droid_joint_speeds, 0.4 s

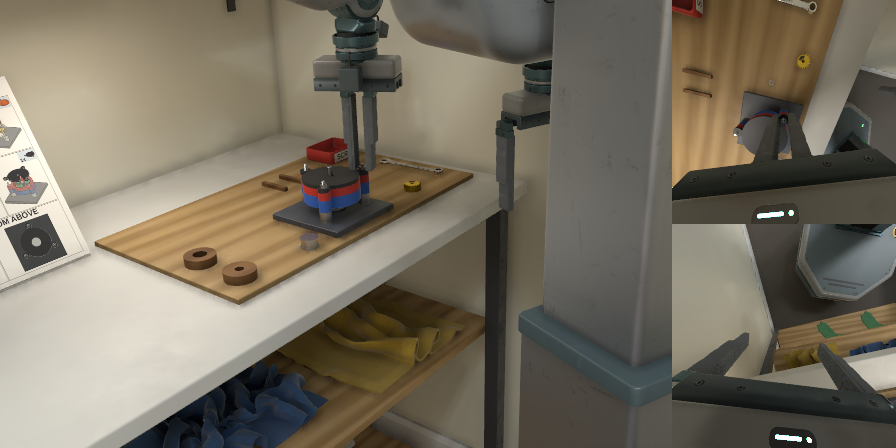R joints 5 38 -22 121 39 -106 36, 415 -317 31, 0 0 -100, 0 100 0, 128. L joints 80 2 -109 81 83 -70 -144, 567 -81 91, -1 1 -100, -72 -70 0, 16. Torso joints 806. Base. Camera -481 466 486, 83 -39 -39, -45 -89 -7

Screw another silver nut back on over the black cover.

[0.00, 0.00, 0.00, 0.00, 0.00, 0.00, 0.00, 0.00, -0.06, 0.03, 0.10, 0.00, -0.07, -0.06, 2.10, 0.81, -0.001, 0.000, 0.000, 0.000]
